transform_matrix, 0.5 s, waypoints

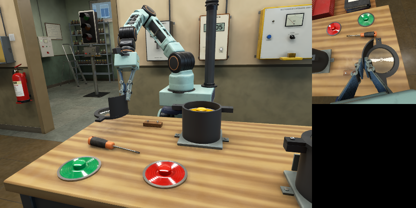R 376 -151 139, 46 12 -88, 22 -97 -2, 6. Camera 1094 252 341, -90 -34 -28, -34 94 -4
matrix: 0.859 0.225 0.459 0.376 0.189 -0.974 0.123 -0.151 0.475 -0.018 -0.880 0.139; gripper: 0.006

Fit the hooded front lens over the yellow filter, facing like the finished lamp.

matrix: 0.862 -0.158 0.482 0.463 -0.145 -0.987 -0.064 -0.076 0.486 -0.015 -0.874 0.228; gripper: 0.000
